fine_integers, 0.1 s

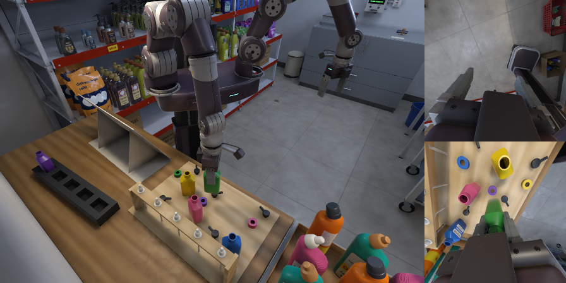R 388 -122 166, 0 1 -100, -85 53 0, 36. L 238 499 295, 0 0 -100, 0 -100 0, 94. Base. Camera 881 -333 762, -71 30 -64, 39 92 1
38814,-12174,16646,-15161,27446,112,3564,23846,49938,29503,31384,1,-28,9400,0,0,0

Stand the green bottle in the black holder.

35821,-18069,18785,-14725,27794,90,2575,23874,49970,29487,31405,0,-13,9400,2,2,-2
